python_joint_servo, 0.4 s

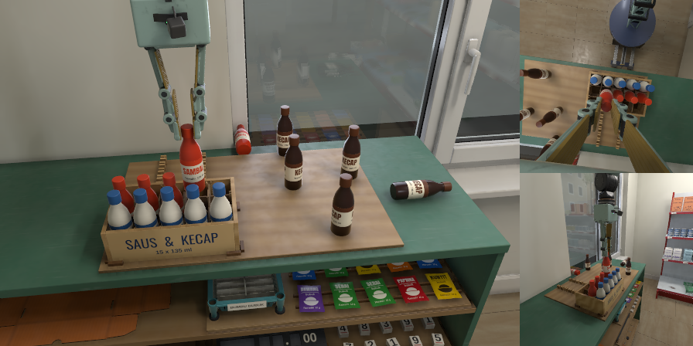R joints 16 33 116 0 31 -16, 673 -185 274, 0 0 -100, 0 100 0, 24. Torso joints 225. Base. Camera -77 -256 647, 83 -7 -55, -10 -99 -2
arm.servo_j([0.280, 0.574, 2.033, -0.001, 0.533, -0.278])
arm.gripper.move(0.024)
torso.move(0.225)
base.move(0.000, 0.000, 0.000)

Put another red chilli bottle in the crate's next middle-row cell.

arm.servo_j([0.280, 0.609, 2.042, -0.003, 0.489, -0.279])
arm.gripper.move(0.000)
